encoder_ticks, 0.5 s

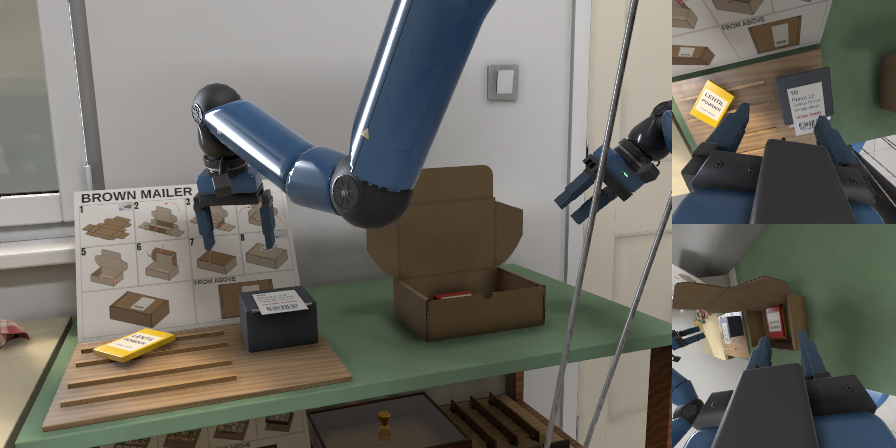R joints 20 -3 116 45 -97 -1, 477 -197 203, 40 60 -69, 3 -77 -64, 40. L joints 30 19 97 13 -107 -48, 525 420 191, 24 -11 -97, -38 -92 1, 94. Torso joints 747. Base. Camera -428 517 376, 95 -27 -17, -28 -96 -4
2281,2019,3365,2558,948,2034,40,2391,2263,3156,2193,831,1504,94,747,0,0,2048

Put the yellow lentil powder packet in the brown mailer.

2280,2020,3365,2557,947,2035,40,2521,2478,2879,2227,818,1180,94,747,0,0,2048
